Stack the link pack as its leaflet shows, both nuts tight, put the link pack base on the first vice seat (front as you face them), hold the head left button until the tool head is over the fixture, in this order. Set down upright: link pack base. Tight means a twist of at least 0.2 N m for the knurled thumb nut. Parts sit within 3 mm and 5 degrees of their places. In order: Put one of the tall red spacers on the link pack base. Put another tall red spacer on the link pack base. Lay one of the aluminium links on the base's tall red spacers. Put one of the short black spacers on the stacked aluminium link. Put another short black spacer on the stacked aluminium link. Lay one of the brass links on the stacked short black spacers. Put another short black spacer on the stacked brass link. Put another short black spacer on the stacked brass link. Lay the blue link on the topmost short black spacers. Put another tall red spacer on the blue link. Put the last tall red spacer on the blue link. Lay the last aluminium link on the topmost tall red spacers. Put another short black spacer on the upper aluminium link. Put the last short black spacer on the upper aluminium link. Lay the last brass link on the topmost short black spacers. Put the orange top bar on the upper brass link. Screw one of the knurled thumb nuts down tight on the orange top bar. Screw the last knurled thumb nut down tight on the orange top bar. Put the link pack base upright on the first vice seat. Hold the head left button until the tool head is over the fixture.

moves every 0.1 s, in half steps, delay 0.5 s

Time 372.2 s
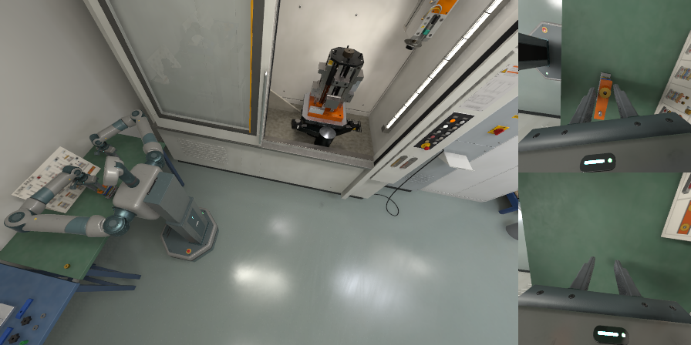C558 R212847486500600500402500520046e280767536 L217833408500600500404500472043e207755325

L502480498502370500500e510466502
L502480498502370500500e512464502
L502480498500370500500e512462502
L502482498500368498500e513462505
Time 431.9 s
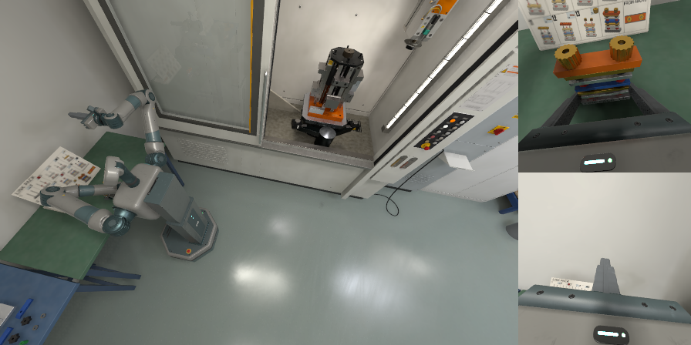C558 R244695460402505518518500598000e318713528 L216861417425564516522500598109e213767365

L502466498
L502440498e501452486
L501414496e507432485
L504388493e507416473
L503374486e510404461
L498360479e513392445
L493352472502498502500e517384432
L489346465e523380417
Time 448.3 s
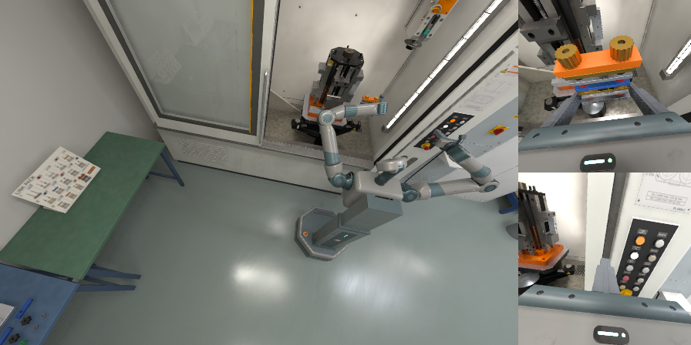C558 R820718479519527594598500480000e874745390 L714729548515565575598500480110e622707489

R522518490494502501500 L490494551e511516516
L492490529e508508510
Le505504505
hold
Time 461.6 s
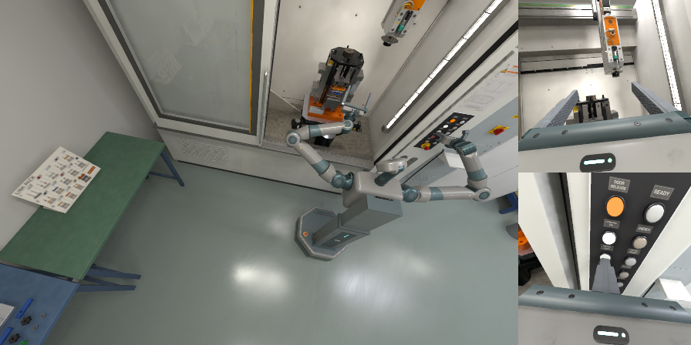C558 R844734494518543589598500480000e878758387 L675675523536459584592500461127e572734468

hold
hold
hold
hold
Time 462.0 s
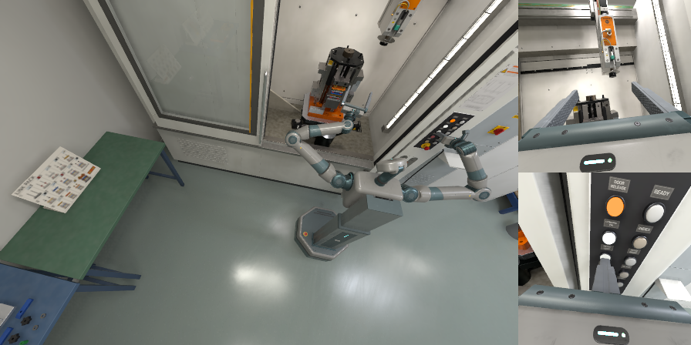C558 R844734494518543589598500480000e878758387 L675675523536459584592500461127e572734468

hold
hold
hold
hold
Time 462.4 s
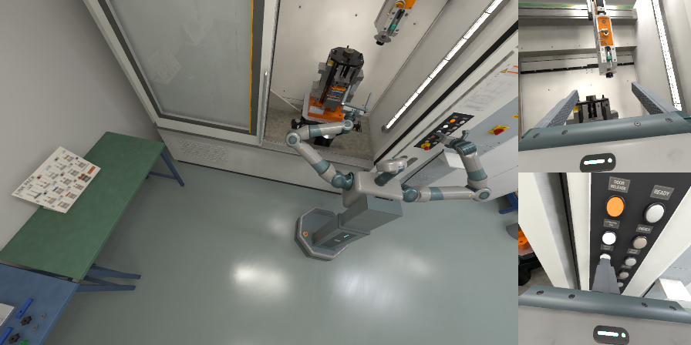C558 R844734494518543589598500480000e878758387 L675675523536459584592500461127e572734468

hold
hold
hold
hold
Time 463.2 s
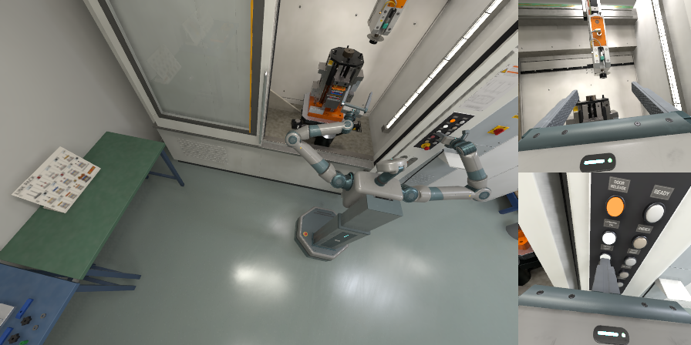C558 R844734494518543589598500480000e878758387 L675675523536459584592500461127e572734468

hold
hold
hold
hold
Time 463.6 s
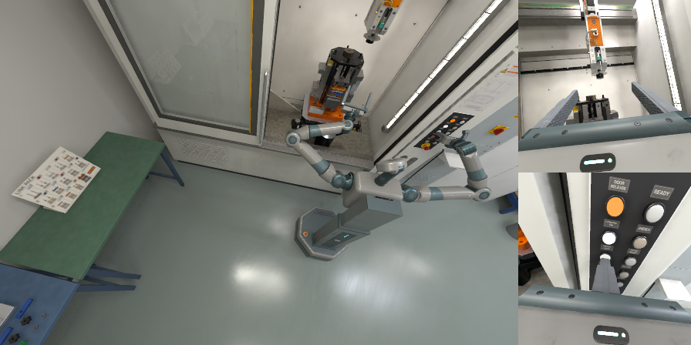C558 R844734494518543589598500480000e878758387 L675675523536459584592500461127e572734468

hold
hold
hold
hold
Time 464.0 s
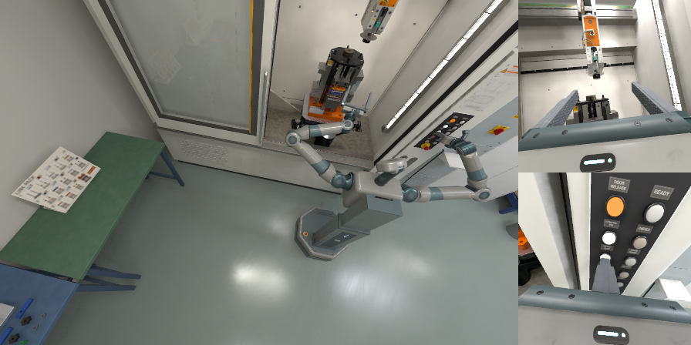C558 R844734494518543589598500480000e878758387 L675675523536459584592500461127e572734468

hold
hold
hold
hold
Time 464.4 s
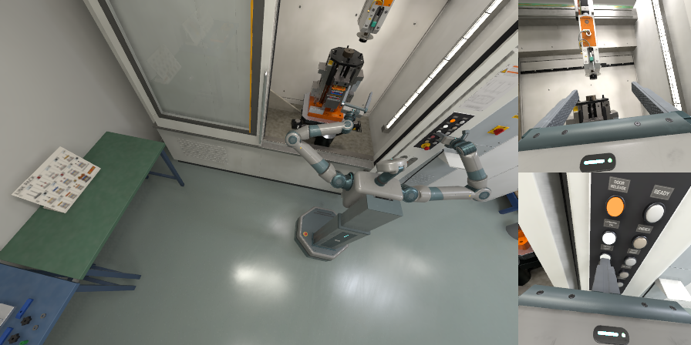C558 R844734494518543589598500480000e878758387 L675675523536459584592500461127e572734468

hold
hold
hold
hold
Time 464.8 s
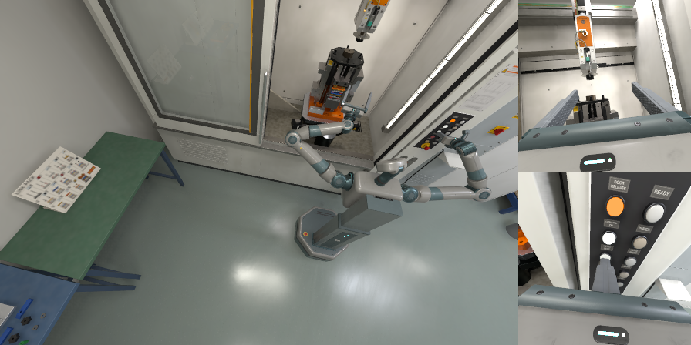C558 R844734494518543589598500480000e878758387 L675675523536459584592500461127e572734468

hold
R494498480
R489498453
R481498421
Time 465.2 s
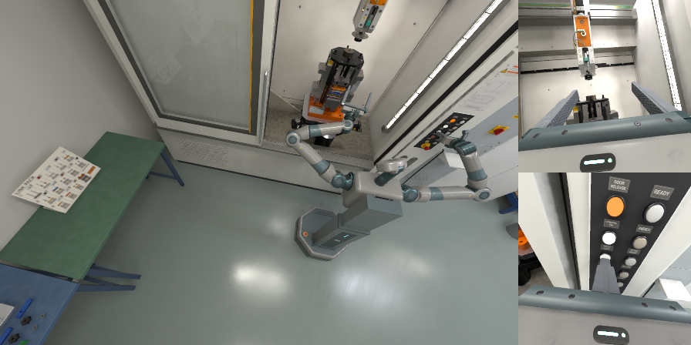C558 R844734494518543589598500480000e878758387 L675675523536459584592500461127e572734468

R479498400500498500540
R479498400500498500540
R482498415500498500540
R488500447500500500527
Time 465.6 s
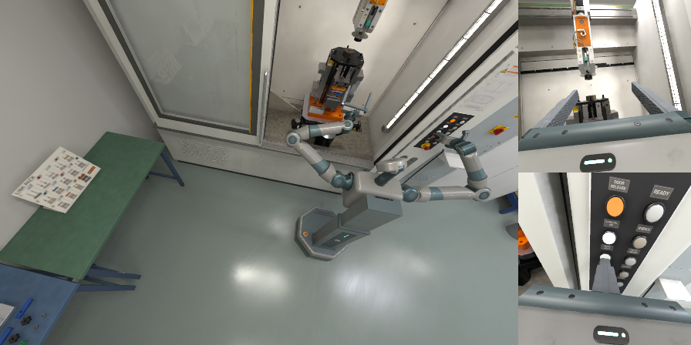C558 R844734492518542589598500480000e878759386 L675675524536459584592500461127e572734468

hold
R496498489
hold
hold
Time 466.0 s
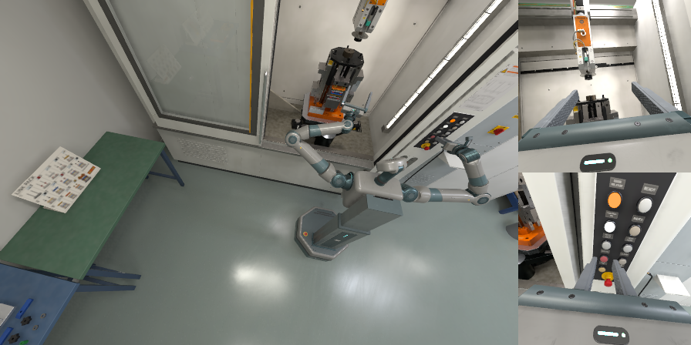C558 R841734477518542589598500480047e878763380 L675675523536459584592500461127e572734468

hold
hold
hold
hold
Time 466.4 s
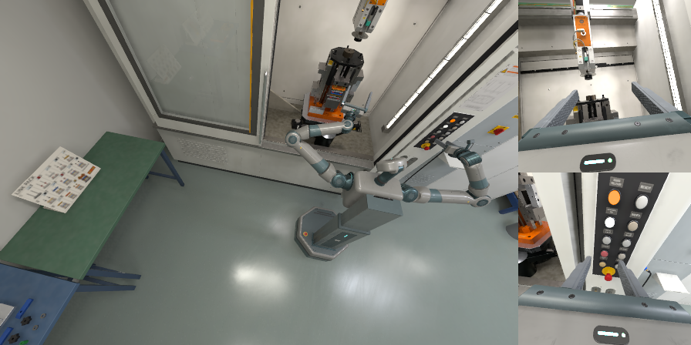C558 R840734474518542589598500480064e878764378 L675675524536459584592500461127e572734468

hold
hold
hold
hold
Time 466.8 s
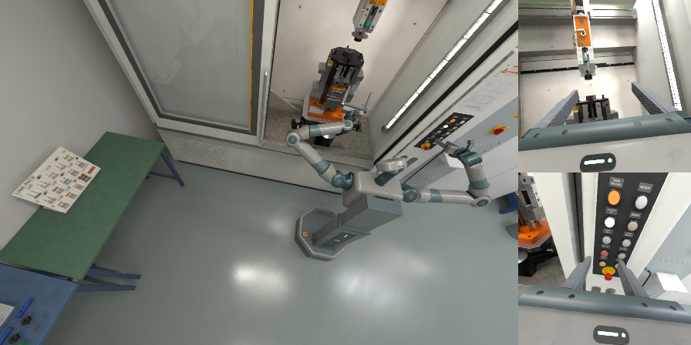C558 R840734474518542589598500480064e878764378 L675675524536459584592500461127e572734468

hold
hold
hold
hold
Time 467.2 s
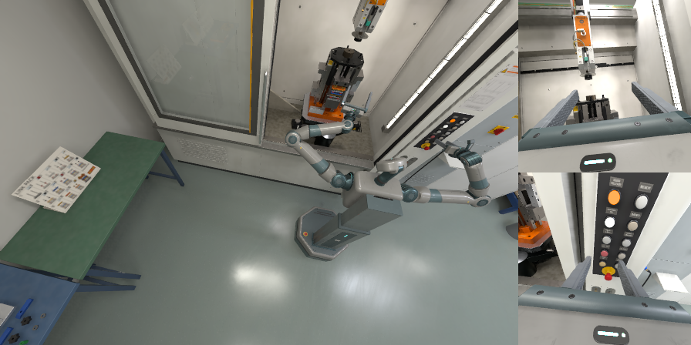C558 R840734474518542589598500480064e878764378 L675675524536459584592500461127e572734468

hold
hold
hold
hold
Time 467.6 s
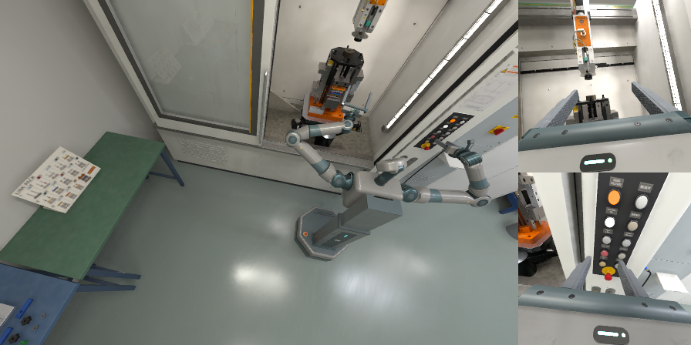C558 R840734474518542589598500480064e878764378 L675675524536459584592500461127e572734468

done
